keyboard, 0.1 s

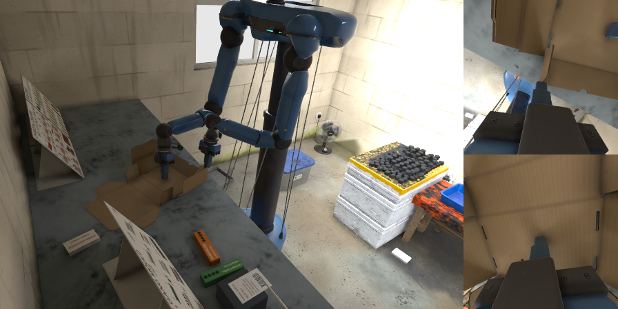R -258 881 1196, 2 97 -25, -78 17 60, 0. L -57 821 1225, -8 99 -10, -80 0 60, 0. Base. Camera 1739, 4 52 85, 100 -8 0

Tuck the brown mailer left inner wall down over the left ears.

R> a2 r6 s1 z10 L> d6 f3 w7
